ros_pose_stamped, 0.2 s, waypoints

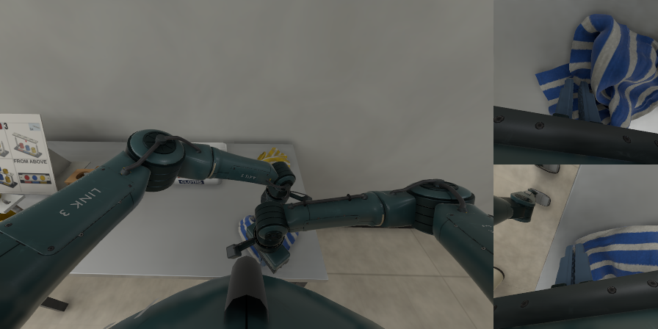R 309 -48 33, 0 0 -100, 82 58 0, 2. L 446 -90 17, 0 0 -100, -86 50 0, 9. Base. Head 0 43. Camera 112 0 579, 73 0 -68, 0 -100 0
right_pose: {position: {x: 0.3093, y: -0.0482, z: 0.0330}, orientation: {x: -0.460, y: -0.888, z: -0.002, w: 0.001}}
right_gripper: {position: 0.0021}
left_pose: {position: {x: 0.4458, y: -0.0898, z: 0.0173}, orientation: {x: 0.499, y: -0.867, z: 0.001, w: 0.002}}
left_gripper: {position: 0.0093}
base: {forward: 0.0000, left: 0.0000, turn_left: 0.000}
head: {pan: -0.001, tilt: 0.750}

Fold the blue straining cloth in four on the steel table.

right_pose: {position: {x: 0.3093, y: -0.0481, z: 0.0331}, orientation: {x: -0.461, y: -0.888, z: -0.001, w: 0.001}}
right_gripper: {position: 0.0039}
left_pose: {position: {x: 0.4458, y: -0.0908, z: 0.0263}, orientation: {x: 0.499, y: -0.866, z: 0.001, w: 0.002}}
left_gripper: {position: 0.0173}
base: {forward: 0.0000, left: 0.0001, turn_left: 0.000}
